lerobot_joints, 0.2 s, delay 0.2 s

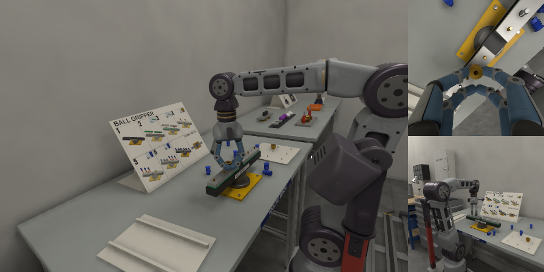R joints -10 -18 111 0 87 150, 589 49 118, 0 0 -100, -76 -65 0, 20, tips 18 -18 146, 18 18 146, -18 6 142, -18 -7 142. Torso joints 113. Base. Camera 254 590 424, 59 -75 -30, -80 -60 -8
{"j1.pos": -10.0, "j2.pos": -18.1, "j3.pos": 111.0, "j4.pos": -0.1, "j5.pos": 87.1, "j6.pos": 149.5, "grip.pos": 16, "thumb_x.pos": 18.0, "thumb_y.pos": -17.7, "thumb_z.pos": 146.1, "index_x.pos": 18.4, "index_y.pos": 18.2, "index_z.pos": 146.4, "middle_x.pos": -18.4, "middle_y.pos": 6.0, "middle_z.pos": 142.2, "ring_x.pos": -18.4, "ring_y.pos": -6.9, "ring_z.pos": 142.5, "t1.pos": 113.0, "forward.pos": 0.0, "left.pos": 0.0, "turn_left.pos": 0.0}

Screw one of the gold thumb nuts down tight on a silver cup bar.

{"j1.pos": -9.8, "j2.pos": -17.5, "j3.pos": 110.7, "j4.pos": 0.6, "j5.pos": 86.6, "j6.pos": 168.3, "grip.pos": 4, "thumb_x.pos": 18.3, "thumb_y.pos": -5.9, "thumb_z.pos": 142.0, "index_x.pos": 18.4, "index_y.pos": 3.2, "index_z.pos": 141.3, "middle_x.pos": -18.4, "middle_y.pos": 2.1, "middle_z.pos": 140.8, "ring_x.pos": -18.4, "ring_y.pos": -3.2, "ring_z.pos": 140.7, "t1.pos": 113.0, "forward.pos": 0.0, "left.pos": -0.2, "turn_left.pos": 0.0}
